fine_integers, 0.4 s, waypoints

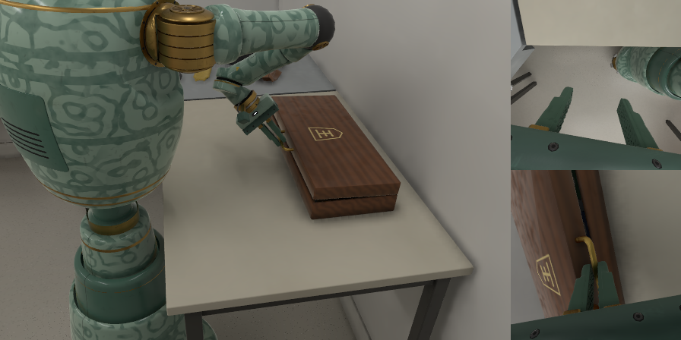R 398 -240 888, 27 -60 -75, -54 55 -64, 8. L 335 227 1003, 1 0 -100, -85 -53 -1, 60. Base. Camera -564 -796 1537, 69 45 -56, 56 -83 1
39817,-23973,88760,-9852,27173,-10850,779,33488,22748,100253,-27416,15240,-77,5982,0,0,0

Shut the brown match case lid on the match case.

39576,-23809,87410,-9750,27166,-10857,29,33454,22729,100274,-27412,15240,-85,5982,-3,-11,3
